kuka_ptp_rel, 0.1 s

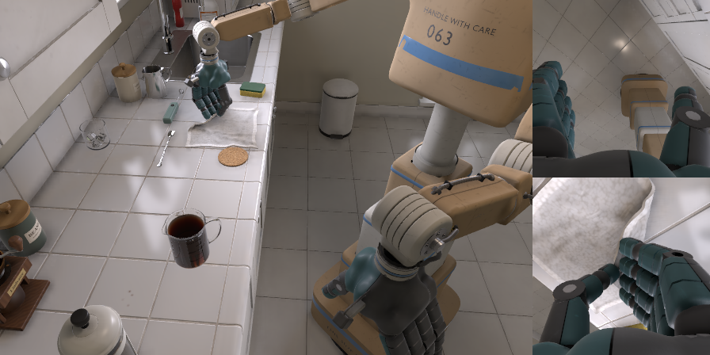R joints 2 61 69 64 -83 61, 357 -670 60, -2 4 -100, 19 -98 -4, 0, tips 0 -16 181, 43 8 184, 14 8 184, -14 8 184, -43 8 184. L joints 50 14 59 16 -108 98, 653 241 181, 0 0 -100, 0 -100 0, 156, tips 0 97 180, 43 -93 183, 14 -93 183, -14 -93 183, -43 -93 183. Torso joints 742. Camera 999 372 817, -48 -57 -67, -76 65 0

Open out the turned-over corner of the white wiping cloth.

R: PTP_REL {A1 0.01, A2 0.07, A3 0.04, A4 0.06, A5 -0.05, A6 0.03}
R: GRIP(0.6)
R: SET_thumb({thumb_x 0.0, thumb_y 2.8, thumb_z -2.2})
R: SET_index({index_x 0.0, index_y -1.5, index_z -0.7})
R: SET_middle({middle_x 0.0, middle_y -1.5, middle_z -0.7})
R: SET_ring({ring_x 0.0, ring_y -1.7, ring_z -0.8})
R: SET_little({little_x 0.0, little_y -1.5, little_z -0.7})
